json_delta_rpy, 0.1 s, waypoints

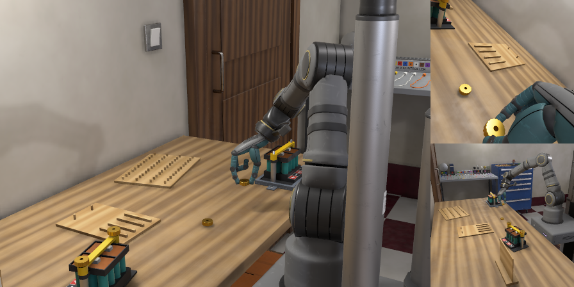R 347 -234 85, -11 23 -97, 91 42 0, 11, tips 13 23 105, 13 56 105, 5 37 55. Base. Camera -253 848 573, 51 -81 -30, -85 -53 -3

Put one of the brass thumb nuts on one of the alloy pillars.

{"arm": {"position": {"x": 6.1, "y": -66.8, "z": 30.0}, "rotation": {"roll": 0.5, "pitch": -0.1, "yaw": -12.6}, "grip": 0.00, "thumb": {"thumb_x": 0.9, "thumb_y": 9.4, "thumb_z": -2.1}, "index": {"index_x": 1.0, "index_y": -8.8, "index_z": -2.1}, "middle": {"middle_x": 0.0, "middle_y": 0.5, "middle_z": -1.6}}, "base": {"forward": 0.6, "left": 1.0, "turn_left": 0.0}}
